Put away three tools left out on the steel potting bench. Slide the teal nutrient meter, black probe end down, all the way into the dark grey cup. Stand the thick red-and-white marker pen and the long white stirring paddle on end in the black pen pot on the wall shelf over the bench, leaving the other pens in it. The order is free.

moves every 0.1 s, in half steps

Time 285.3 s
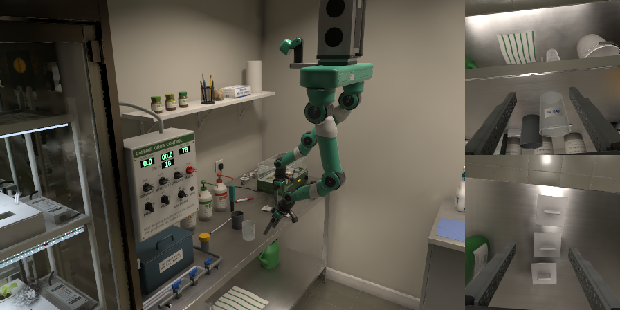C516 R568725748500600500443500418080e606621729 L544724659461588527443500418080e611637613

hold
R485498506501502508500 L488494496508494505500
R463494516506506521494 L470484488523484515494
R451488519507512540500 L451470478534470528500
R447482514508516553500 L437460471539460534500
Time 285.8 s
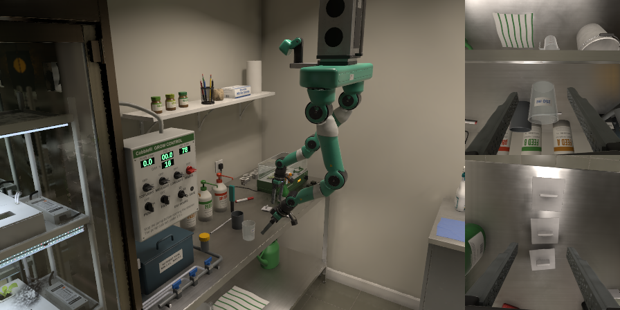C516 R561724750485599503440493421074e612625726 L538721657448579534452507412074e614636614

R452478503505520562496 L429452465538454537496
R457472493502524572500 L421450457536448538500
R470468488500526573496 L421450451532446533497
R487468490500528566500 L428456453525452527500
R497468493499528558500 L436462456519456521500
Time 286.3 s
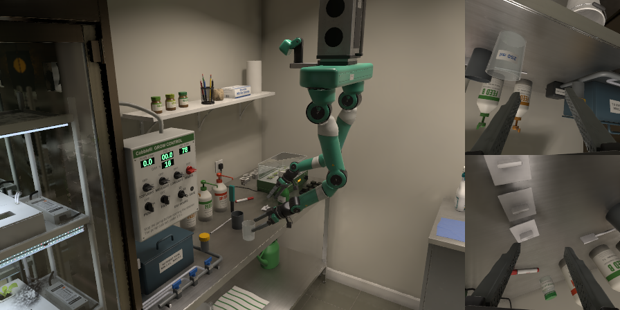C516 R554717749440579511437462432066e635637716 L522710648420554526484522404067e615636617

R507468495499532552496e568514459 L439464457515458518497e477506500
R519462499498538550500 L432458451514450514500
R533456498496544551496 L422452442516442513496
R549446505493550548500 L410438434518430508500
R559444509491554544496 L412438438518426502496
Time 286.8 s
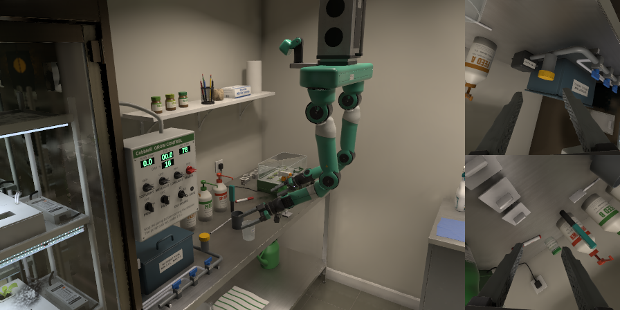C516 R561708749422553532438436455054e651639706 L505699636410543495521533408057e608638618

R557450510490546534500 L428448453518436495500
R546460508490538523500 L447460467515448490500
R539470506491530514500e542496488 L458466475513458489500e452504525
R535472508491528510496 L462466478511462489496
R549468511487534509500 L459460471515454483500
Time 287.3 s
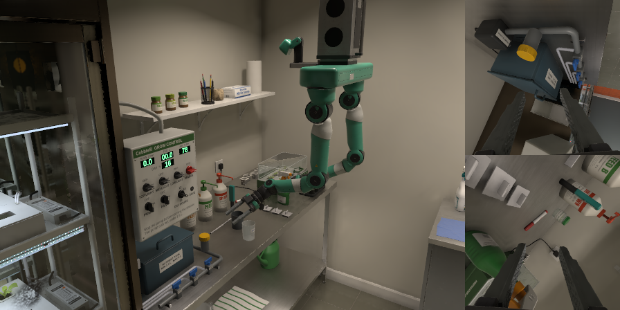C516 R571700751426544550439424477050e663638702 L494691628421552468556539427052e596639623

R565454518478546511495 L449442462520444473497
R578442524469558510500 L443428458527438464500
R587434526464566505495 L447420458532438455497
R593428520456568498500 L453416460536444454500
R592426510450568493496 L458414463537450456500
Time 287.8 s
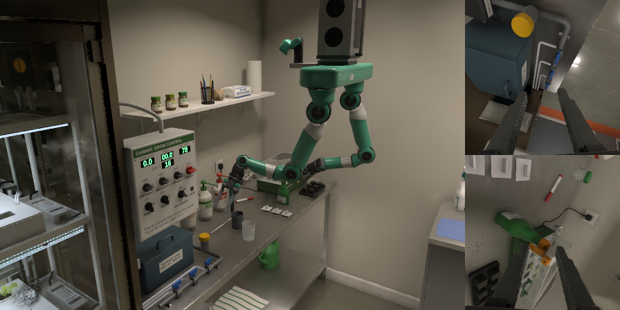C516 R590686756452557566442422525036e675635700 L482674619459579455590529468046e569634632

R588428500448562492500 L464420469534458461500
R581432494450556492500 L473430474529466465500
R573440493454548492500 L482452481519478478500
R558448495461538494500 L492474490510488487497
R540464499473526496500
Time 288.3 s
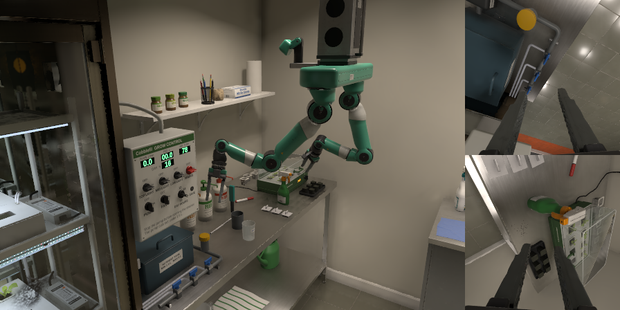C516 R606672754479582553456443569036e673636697 L477662615484592464599514491046e545620631

R520480503486514497497 L500500500
R508494503497508499497
R501498502500504500497
hold
R499500503500500500500
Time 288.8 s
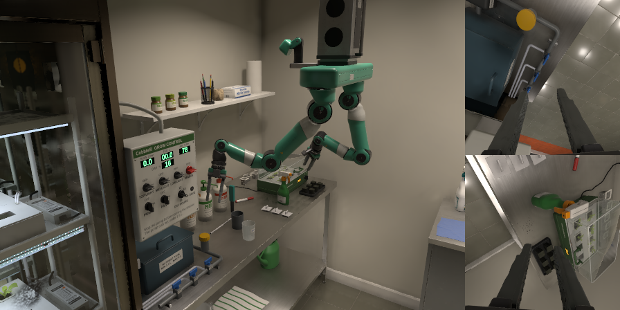C516 R608671755482584551459446573033e670636697 L477663615484592464599514491043e544620631

hold
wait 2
B500500499
B500500495
B501501488
B502501479
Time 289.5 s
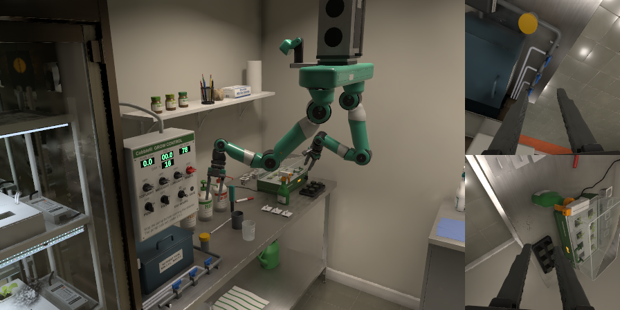C516 R609671755483584552460446574033e670636696 L476663618483592465598514489043e543620632

B502502471
B502502464
B503503457
B504503450
B505503443
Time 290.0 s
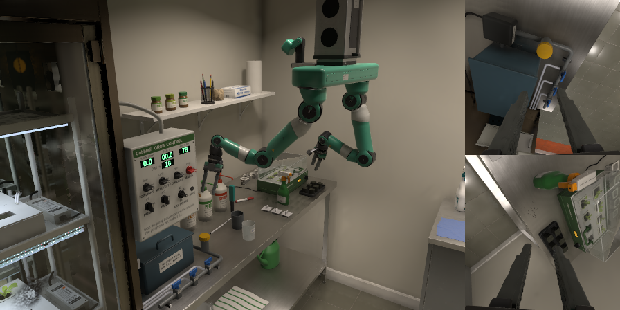C516 R621671756491584554472446579033e672636689 L468663642478592467596514474043e537620643

B505503438
B505504433
B505504428
B505504423
B506504420
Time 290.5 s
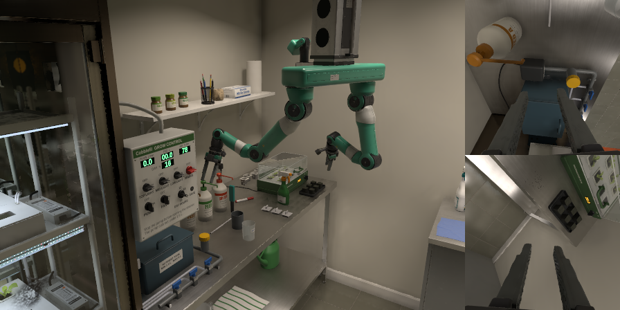C516 R640671754504584554491446584033e673636676 L464663679471592473587514452043e531620666

B506504418
L500500500 B506505417
B506505416
B507505416
B507504416
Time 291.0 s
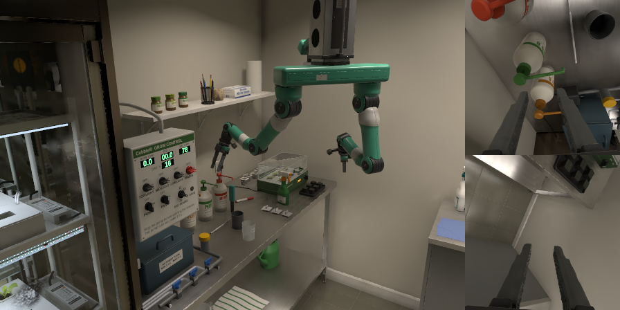C516 R664671744522584550520446582033e670636660 L473663732464592485566514426043e532620694

B506504417
B506504419
B506504422
B506504426
B505504430
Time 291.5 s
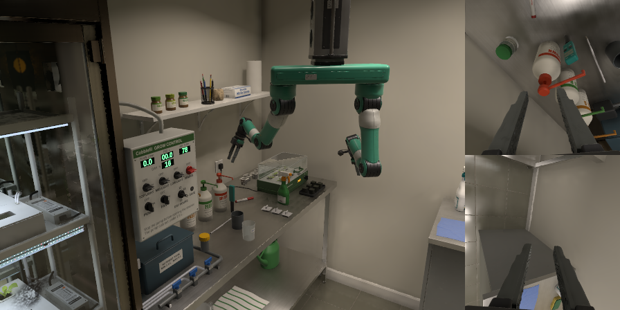C516 R681671729535584542543446572033e662636647 L495663772461592496541514410043e541620720

B504504435
B504503440
B504503447
B504503453
B503503460
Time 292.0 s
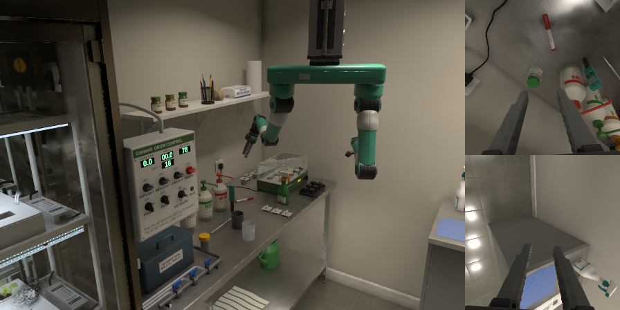C516 R690671716543584534557446562033e655636639 L516663796461592504522514403043e551620736

B502502467
B502501475
B501501483
B501500491
hold
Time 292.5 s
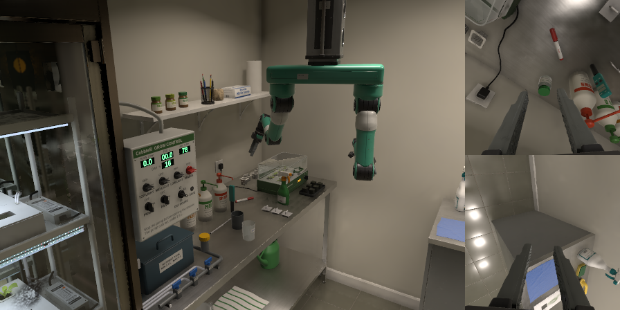C516 R692671711545584530561446558033e651636636 L525663803461592507515514402043e556620742

hold
hold
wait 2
R500502500 L500502500
R500512500e500512500 L500512500e500512500
R500524500e500524500 L500524500e500524500
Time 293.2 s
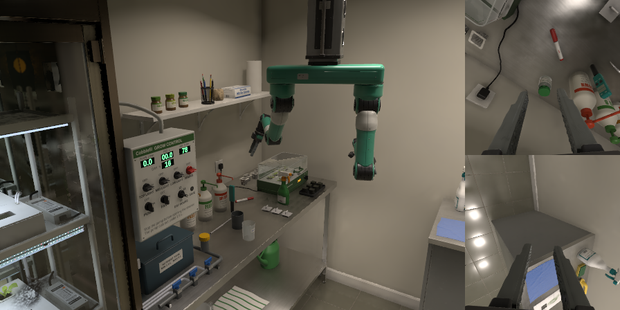C516 R692672711545584530561446558033e651637636 L525663803461592507516514402043e557621742

R500538500e500540500 L500538500e500540500
R500550500e499546498 L500550500e500548500
R500562500e499550496 L500562500e501552497
R500560500e499550496 L500560500e499552498
R500554500e499550498 L500554500e500550500
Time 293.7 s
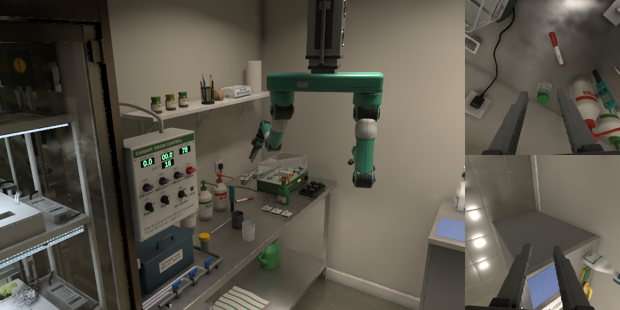C516 R693683711545584530561446558033e651647636 L525675803461592507516514402043e557631742

R500548500e500550500 L500548500e500550500
R500548500e500550500 L500548500e500550500
R500550500e500550500 L500550500e500550500
R500550500e500550500 L500552500e500550500
R500550500e500550500 L500552500e500550500
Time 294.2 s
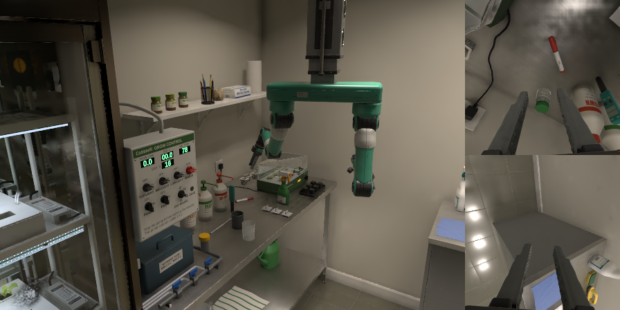C516 R693694711545584530561446558033e651658636 L525686803461592507516514402043e557642742

R500550500e500550500 L500550500e500550500
R500548500e500550500 L500548500e500550500
R500550500e500550500 L500548500e500550500
R500548500e500550500 L500548500e500550500
R500548500e500550500 L500548500e500550500
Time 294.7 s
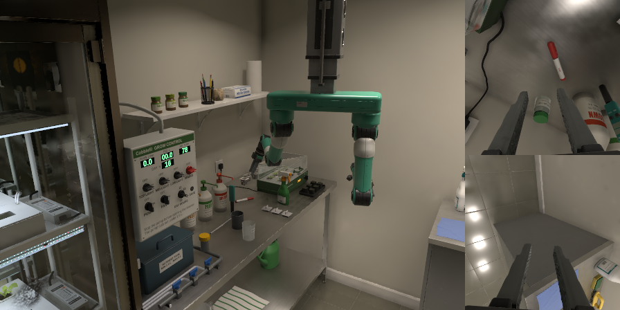C516 R693706711545584530561446558033e651669636 L525697803461592507515514402043e557653742

R500548500e500550500 L500548500e500550500
R500542500e501550502 L500542500e501548502
R500532500e501548504 L500532500e499544503
R500518500e501532504 L500518500
hold
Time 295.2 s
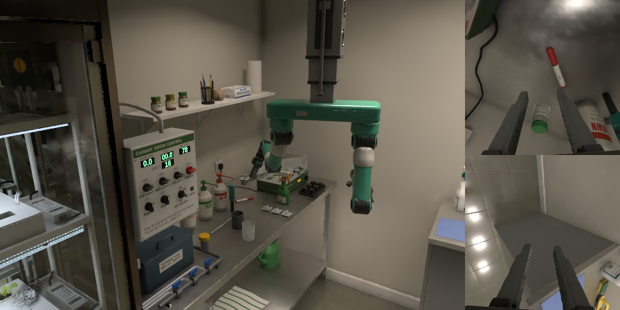C516 R692714711545584530561446558033e651680636 L525705803461592507515514402043e557663742

hold
R500502500
hold
hold
L501530497498500501497
L503562497498500501494
